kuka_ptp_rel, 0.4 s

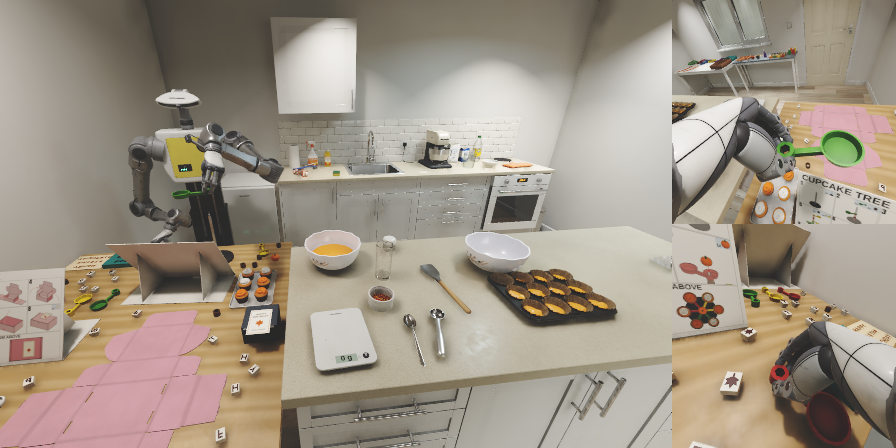R joints -18 22 -52 116 -48 -89 124, 346 -207 20, 38 8 -92, 40 -91 9, 19, tips 16 33 134, 26 69 135, 7 67 135, -11 47 60. L joints 63 37 -35 108 41 -98 87, 722 109 468, 13 -37 -92, -94 -35 0, 18, tips 16 -33 133, 26 -67 135, 7 -69 134, -11 -46 60. Torso joints 852. Base. Camera 1845 252 779, -86 29 -41, 32 95 -1

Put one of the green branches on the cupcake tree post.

R: GRIP(20.9)
R: SET_thumb({thumb_x 1.5, thumb_y -18.6, thumb_z 5.5})
R: SET_index({index_x 1.6, index_y 11.2, index_z 3.1})
R: SET_middle({middle_x 0.2, middle_y 8.5, middle_z 3.0})
L: GRIP(3.3)
